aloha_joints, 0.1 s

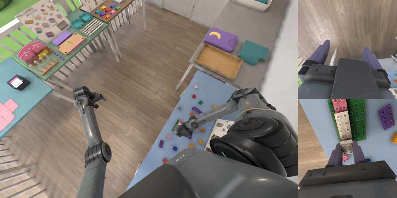R joints 12 59 -93 115 -16 -54 -10, 87 -245 833, 0 0 -100, -91 -41 0, 31. L joints 32 -3 -4 61 -3 -93 8, 607 188 979, 0 0 -100, 0 -100 0, 94. Torso joints 706. Base. Camera 205 -28 1731, 27 -17 -95, -53 -85 0
[0.562, -0.052, -0.077, 1.062, -0.054, -1.626, 0.147, 1.00, 0.207, 1.032, -1.626, 2.000, -0.278, -0.948, -0.167, 0.32, 0.706, 0.000, 0.000, 0.000]

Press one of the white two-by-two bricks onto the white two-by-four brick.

[0.562, -0.052, -0.077, 1.062, -0.054, -1.626, 0.147, 1.00, 0.202, 1.012, -1.635, 1.965, -0.252, -0.935, -0.183, 0.00, 0.706, 0.000, 0.000, 0.000]
